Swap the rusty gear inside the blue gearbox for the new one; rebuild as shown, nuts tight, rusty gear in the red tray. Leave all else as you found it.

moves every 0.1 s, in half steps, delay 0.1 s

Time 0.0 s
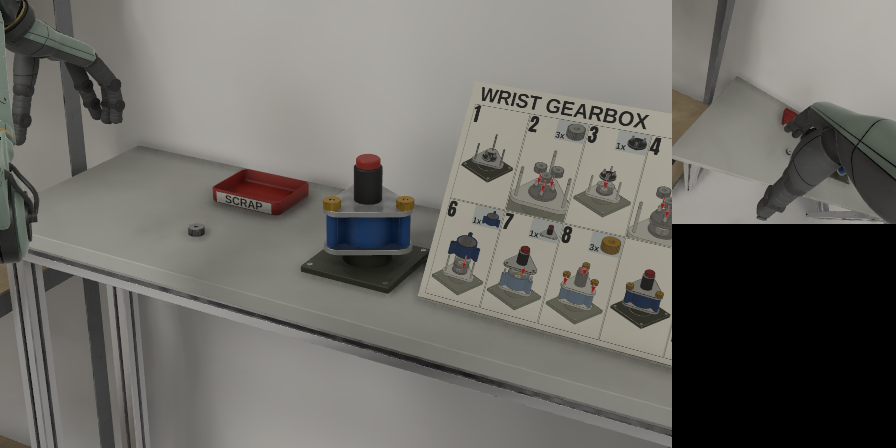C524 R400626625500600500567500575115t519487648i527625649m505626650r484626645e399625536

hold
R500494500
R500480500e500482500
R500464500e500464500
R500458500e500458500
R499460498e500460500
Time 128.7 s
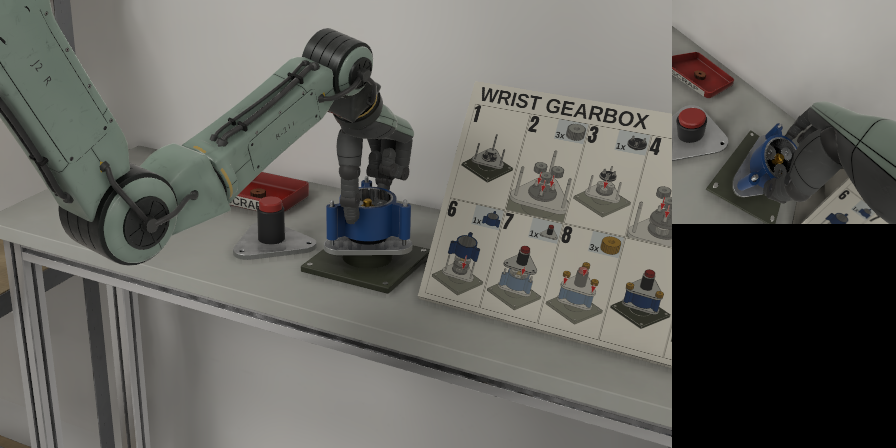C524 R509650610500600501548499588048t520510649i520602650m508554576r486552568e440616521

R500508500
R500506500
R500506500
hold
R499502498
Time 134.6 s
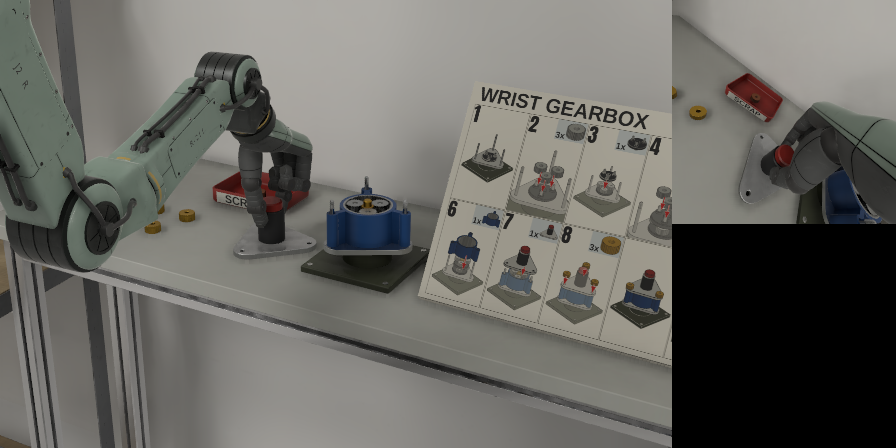C524 R474661627499600500550500587018t519530648i520583649m508552579r487549571e426619523

hold
R500480500
R500452500i503482496m500501499r499502499
R502420499
R503396498
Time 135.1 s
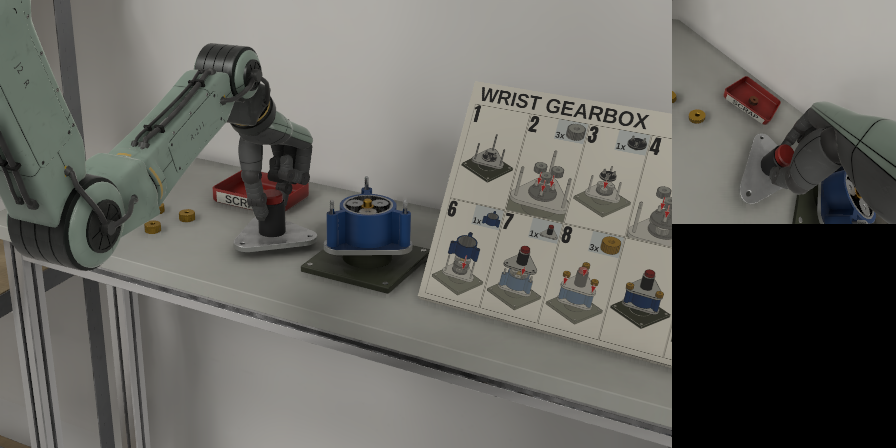C524 R474651627500600500550500587019t519530648i520583650m508554576r486551568e427618524

R521392488500504500500
R549404476498510501500
R576430463498514501500
R594458456498520501500
R600480452498524501500
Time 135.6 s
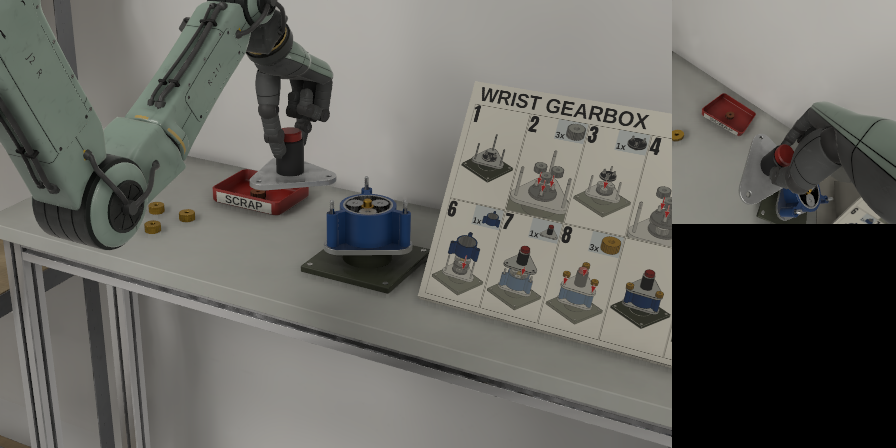C524 R489630620499600500559500581019t519530648i520583650m508554576r486552568e435614529

R597488454500526500500
R580498461500522500500
R559506472
R535508484
hold
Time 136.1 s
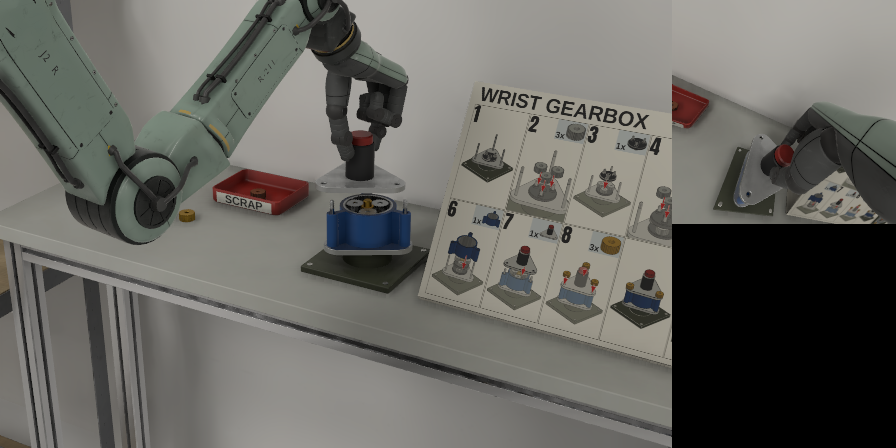C524 R508630611498600500570501571019t519530648i520583650m508554576r486552568e442613528

R499498498499500498500
hold
hold
hold
Rt502517496i502482495r500500499
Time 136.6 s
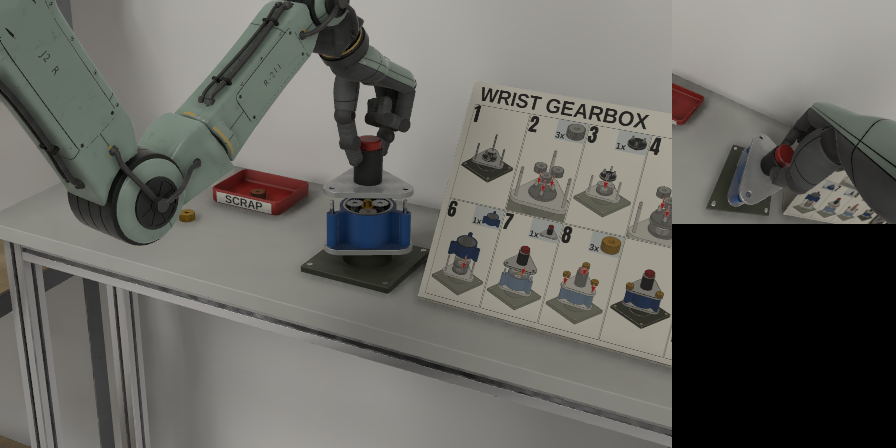C524 R509631611499600500570501571019t519530648i520583650m508554576r486552568e442613528

R498498497503502498500
R497500495505502497500
R498500497503502498500
R501500497
R500506500
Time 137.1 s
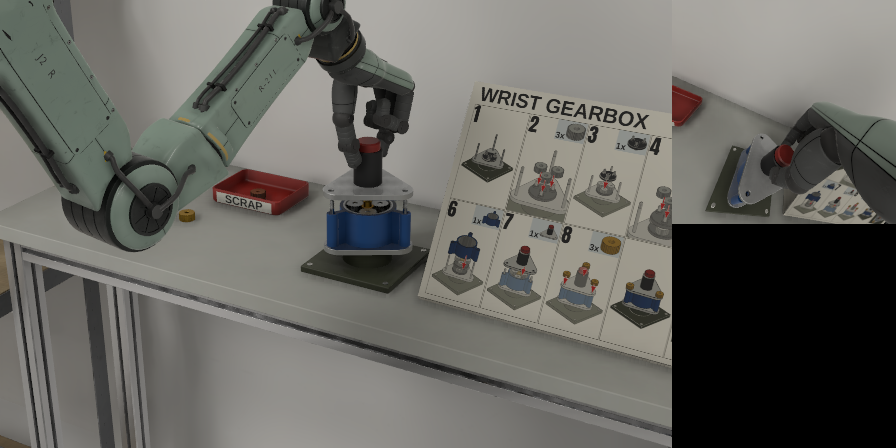C524 R509632610501600502571498570019t520530648i520583650m508554576r486552567e440614526

R500508500
R499508498
R499506498502500499500
R499508498
R500508500
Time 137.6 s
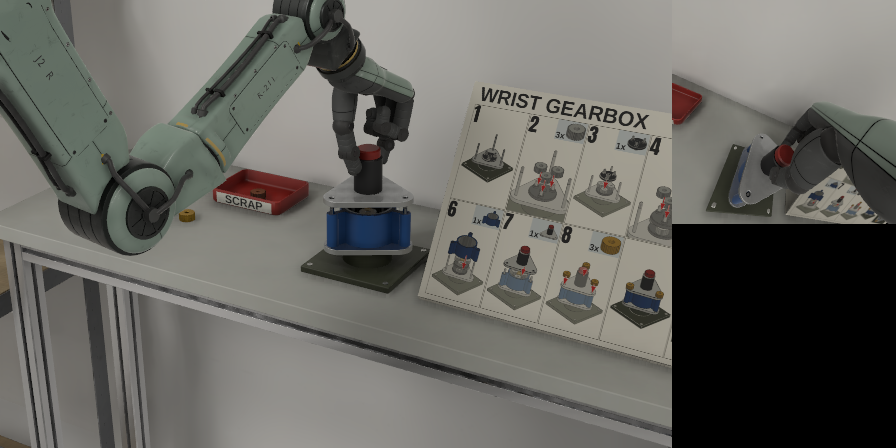C524 R509634610501600503571498570019t520530648i520583650m508554576r486552567e439615525

R500508500
R500506500
R499506498
R499508498
hold
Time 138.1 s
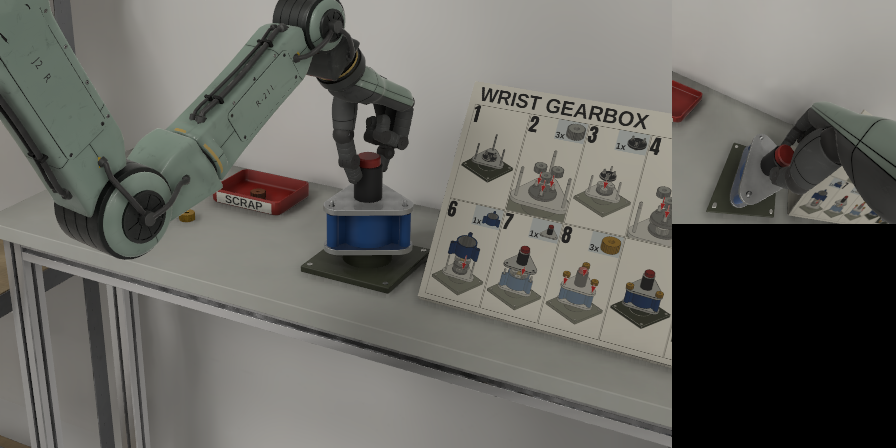C524 R509638610501600503571497570019t519530648i520583650m508554576r486552567e439615524

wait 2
R499504498t501511498i501489498
Rt500502500i500498500
Rt500499500i500501500
hold
Rt500499500i500500499
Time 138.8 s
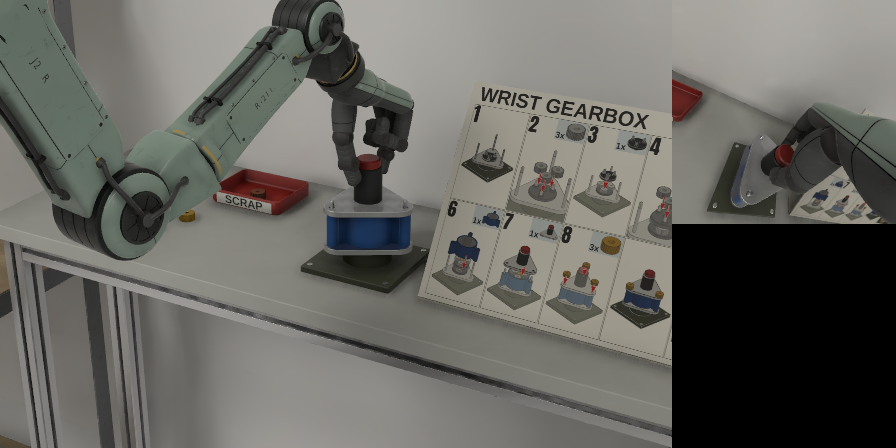C524 R508638610501600503571497570021t519529649i520585650m508554576r486552567e438615524

R500498500t500499500i500500499
R500478500t500496500i500503500
R498456501t500492500i500507500m500499505r500498505
R487448506i500507500m500498509r501497508
R474456515t500503500i500499500m500499513r501497512
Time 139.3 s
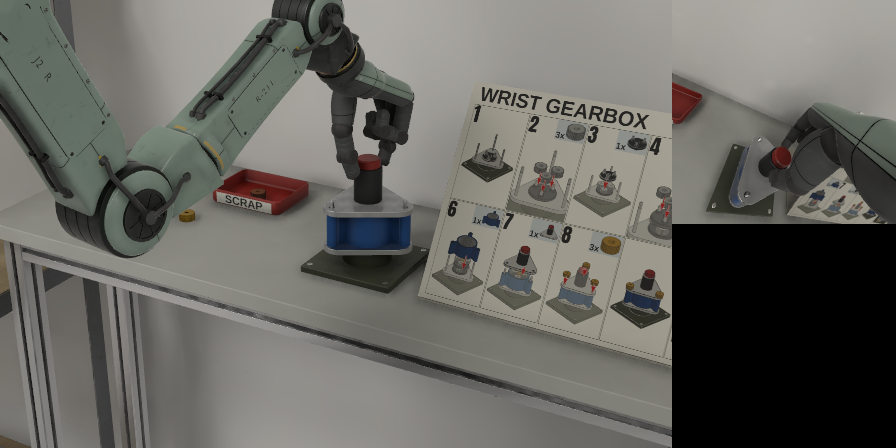C524 R508632610501600503571497570029t519524649i520590650m508553578r486550570e440614526

R446490531497498499500i500492500
R420522546i500489500r500500505
R409538552499498498500t500505500i500496500
R411542550499498498500i500496500
R413544549499498498500t500499500i500500501
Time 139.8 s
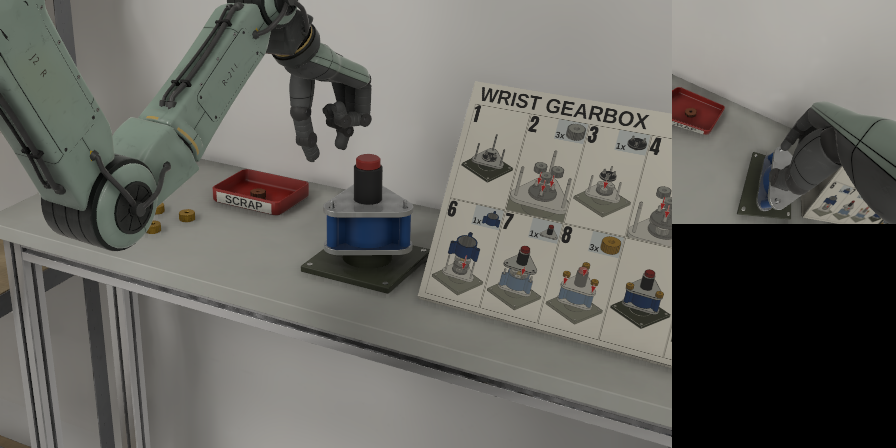C524 R487635622502600501570498571019t519530649i520583650m508553589r487548580e431616528

R413544549t501504499i501494499m500500499r500500499
R411544550500498500500t500501500i500499500m499500500r499500500
R411542550499496498500t500503499i500496499
R411542550t501509498i501491498m500500497r500500497
R413542549500498500500t500499500i500501500m500500501r501500500
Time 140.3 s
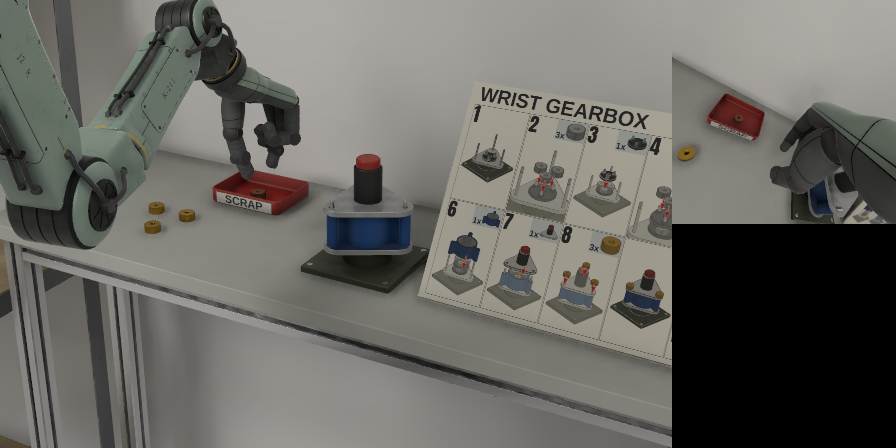C524 R462648636504600500569497572013t520533648i521578649m507552589r486548579e421616532

R413542549500498500500t500505499i500496499m500500499r501500499
R411544550500498500500t499495502i499506502m500500502r500500502
R411544550501498497500
R414542548501498497500
R423538543500496500500
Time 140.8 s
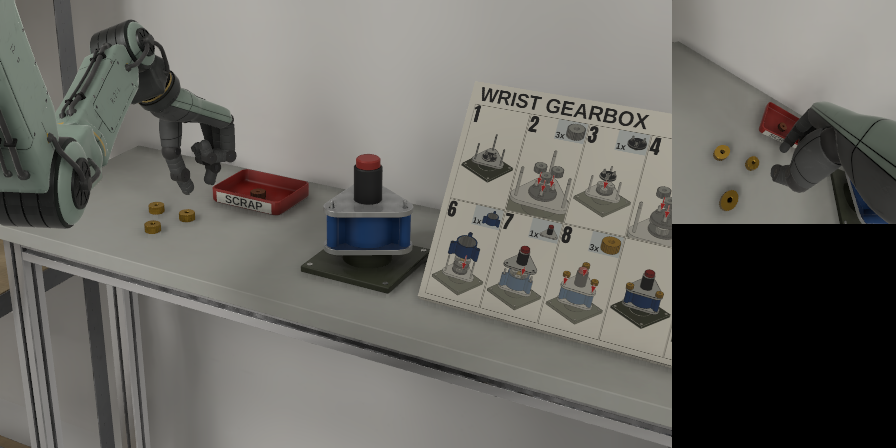C524 R437660650506600499568497574016t519531649i520581650m508552589r487548580e413612540

R434530538
R453522527
R471514515
R486506507
hold
